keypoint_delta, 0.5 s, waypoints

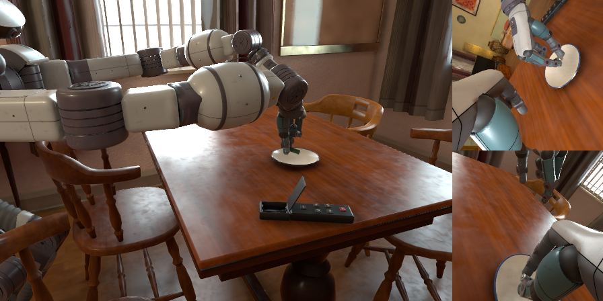R 190 353 932, 2 99 10, 51 -10 85, 0, tips 22 44 153, 25 73 155, 9 56 79. L 209 261 1123, 46 87 19, -44 3 90, 45, tips 22 -13 154, 22 -103 155, 9 -54 93. Camera 403, 0 37 93, 100 0 0

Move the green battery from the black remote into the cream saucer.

R503519501503499504499499497t502512497i501489496m500500500 L500500500502500496498500504t500500500i500499500m500500500
